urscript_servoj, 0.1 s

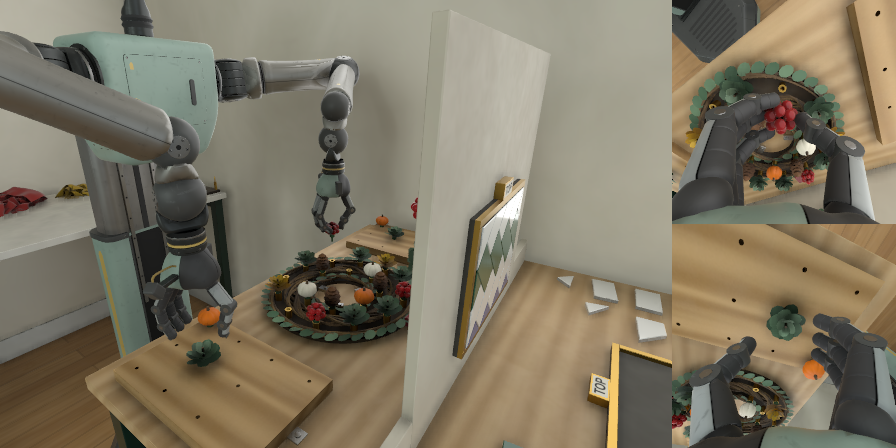R joints 103 44 -125 114 -62 -2 -43, 459 -239 83, 0 1 -100, -94 -34 0, 66, tips 0 -43 145, 23 41 147, 0 41 147, -23 41 147. L joints 99 51 -114 121 -72 -4 29, 430 241 112, 0 -1 -100, 63 77 0, 33, tips 0 22 143, 23 -14 144, 0 -29 147, -23 -17 145. Torso joints 815. Base. Camera 946 -581 470, -49 80 -34, 85 52 0
servoj([1.7892, 0.7695, -2.1836, 1.9919, -1.0815, -0.0388, -0.7561]) # right
rq_move(121) # right
set_thumb([0.000, -0.043, 0.145]) # right
set_index([0.023, 0.041, 0.147]) # right
set_middle([0.000, 0.041, 0.147]) # right
set_ring([-0.023, 0.041, 0.147]) # right
servoj([1.7205, 0.8867, -1.9862, 2.1183, -1.2563, -0.0736, 0.5129]) # left
rq_move(188) # left
set_thumb([0.000, 0.022, 0.143]) # left
set_index([0.023, -0.014, 0.144]) # left
set_middle([0.000, -0.029, 0.147]) # left
set_ring([-0.023, -0.017, 0.145]) # left
set_torso([0.815])
set_base([0.000, 0.000, 0.0000])

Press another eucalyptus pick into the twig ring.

servoj([1.7833, 0.7645, -2.1849, 1.9867, -1.0810, -0.0401, -0.7588]) # right
rq_move(120) # right
servoj([1.7207, 0.8866, -1.9863, 2.1198, -1.2568, -0.0743, 0.5142]) # left
rq_move(217) # left
set_thumb([0.000, -0.001, 0.134]) # left
set_index([0.023, -0.008, 0.142]) # left
set_middle([0.000, 0.000, 0.137]) # left
set_ring([-0.023, -0.007, 0.141]) # left
set_base([0.000, 0.000, 0.0002])
